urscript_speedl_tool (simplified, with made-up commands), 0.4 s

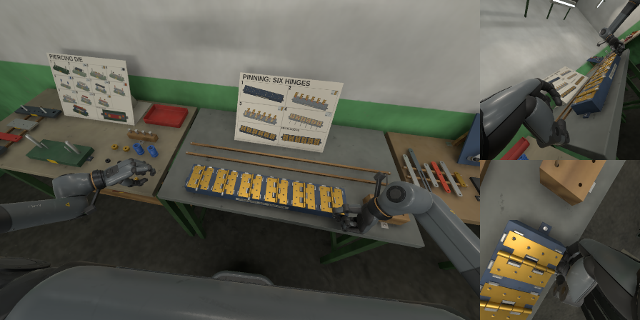R 321 630 215, -81 56 19, 48 80 -35, 1, tips 17 33 108, 25 55 109, 6 45 64, -14 43 56. L -329 581 350, 55 77 32, -67 64 -38, 15, tips 17 -24 108, 26 -68 109, 6 -44 75, -13 -40 67. Base. Head 6 54. Camera 676, 0 81 59, 100 0 0

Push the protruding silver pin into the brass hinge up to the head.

right: speedl(in_tool([0.000, 0.000, 0.000, 0.00, 0.00, 0.00]), a=5)
right: rq_move(242)
right: set_thumb([0.000, 0.000, 0.000])
right: set_index([0.003, 0.010, 0.000])
right: set_middle([0.000, -0.004, 0.021])
right: set_ring([0.000, -0.004, 0.016])
left: speedl(in_tool([0.000, 0.000, 0.000, 0.00, 0.00, 0.00]), a=5)
left: rq_move(213)
left: set_thumb([0.000, 0.000, 0.000])
left: set_index([0.000, 0.000, 0.000])
left: set_middle([0.000, 0.000, 0.000])
left: set_ring([0.000, 0.000, 0.000])
set_base([0.000, 0.000, 0.000])
set_head([0.00, 0.00])
